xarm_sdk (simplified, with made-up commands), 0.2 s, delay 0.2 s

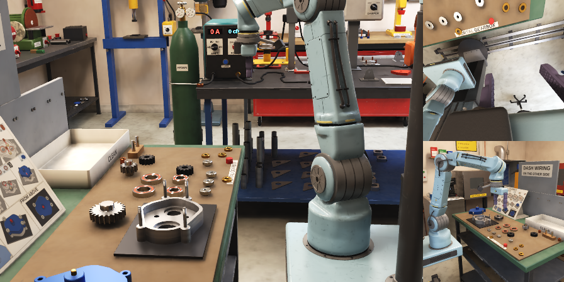R 290 -376 295, 0 0 -100, 0 -100 0, 72. Base. Camera 211 1148 563, 12 -95 -30, -99 -12 -3
arm.set_servo_cartesian([290.0, -375.8, 295.2, 180.0, 0.0, 0.0])
arm.set_gripper_position(850)
base.move(0.0, 0.0, 0.0)

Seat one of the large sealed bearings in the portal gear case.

arm.set_servo_cartesian([304.7, -359.8, 284.2, 180.0, 0.0, 1.5])
